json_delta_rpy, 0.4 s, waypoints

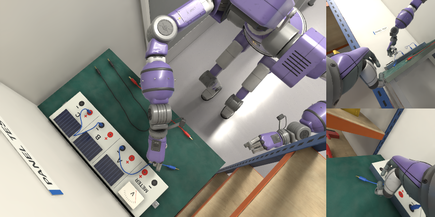R 690 80 77, 8 14 -99, 82 55 14, 10, tips 18 29 106, 18 65 108, 7 44 74, -10 40 66. L 406 280 42, 74 -34 -58, -52 25 -82, 11, tips 18 -29 106, 18 -66 107, 6 -43 74, -10 -40 66. Base. Camera 755 173 1123, -20 -22 -96, -72 69 -1

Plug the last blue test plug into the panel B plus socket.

{"right": {"position": {"x": -1.4, "y": 17.7, "z": -43.7}, "rotation": {"roll": 9.2, "pitch": 15.5, "yaw": -9.3}, "thumb": {"thumb_x": 0.0, "thumb_y": 0.2, "thumb_z": 0.0}, "index": {"index_x": 0.0, "index_y": -0.2, "index_z": 0.0}, "middle": {"middle_x": 0.0, "middle_y": 0.0, "middle_z": 0.1}, "ring": {"ring_x": 0.0, "ring_y": 0.0, "ring_z": -0.3}}, "left": {"grip": 0.12, "thumb": {"thumb_x": 0.0, "thumb_y": 0.5, "thumb_z": -0.1}, "index": {"index_x": 0.0, "index_y": 0.0, "index_z": -0.1}, "middle": {"middle_x": 0.0, "middle_y": 0.0, "middle_z": 0.1}, "ring": {"ring_x": 0.0, "ring_y": -0.1, "ring_z": 0.5}}, "base": {"forward": 0.0, "left": -0.2, "turn_left": 0.0}}
